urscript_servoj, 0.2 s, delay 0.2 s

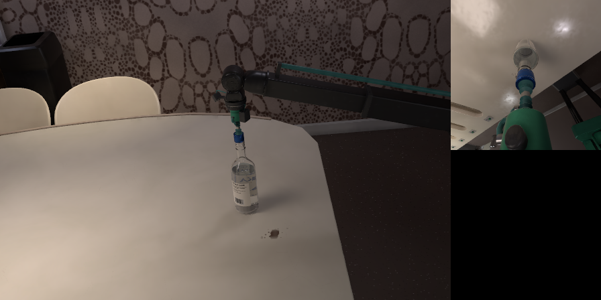R joints 3 105 254 281 0 -104 -150, 1031 -57 293, 1 0 -100, -55 -84 0, 0. Torso joints 677. Camera 933 1525 1144, 8 -86 -50, -99 -3 -11
servoj([0.0577, 1.8289, 0.254, 0.281, 0.0000, -1.8234, -2.6207])
rq_move(255)
set_torso([0.677])

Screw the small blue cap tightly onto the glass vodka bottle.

servoj([0.0570, 1.8085, 0.252, 0.280, -0.0003, -1.8040, -2.6203])
